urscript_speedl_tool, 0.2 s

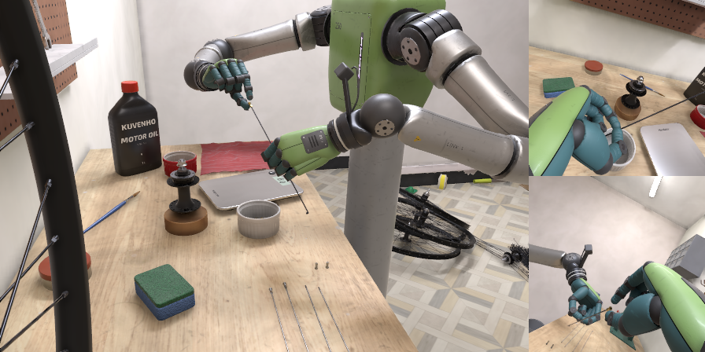R -37 216 937, 42 54 -73, 26 -84 -48, 3, tips 15 33 125, 16 60 125, 7 43 74, -10 40 66, -22 39 60. L 24 310 822, -38 64 67, 88 1 48, 0, tips 18 -39 106, 19 -51 108, 7 -44 68, -10 -42 60, -22 -40 54. Camera 469, 0 38 92, 100 0 0

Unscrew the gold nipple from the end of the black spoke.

speedl(in_tool([-0.002, 0.002, -0.010, 0.03, 0.01, 2.25]), a=5) # right
rq_move(246) # right
set_thumb([0.000, 0.000, 0.000]) # right
set_index([0.000, 0.000, 0.000]) # right
set_middle([0.000, 0.000, 0.000]) # right
set_ring([0.000, 0.000, 0.000]) # right
set_little([0.000, 0.000, 0.000]) # right
speedl(in_tool([0.000, 0.000, 0.000, 0.00, 0.00, 0.00]), a=5) # left
rq_move(255) # left
set_thumb([0.000, 0.000, 0.000]) # left
set_index([0.000, 0.000, 0.000]) # left
set_middle([0.000, 0.000, 0.000]) # left
set_ring([0.000, 0.000, 0.000]) # left
set_little([0.000, 0.000, 0.000]) # left
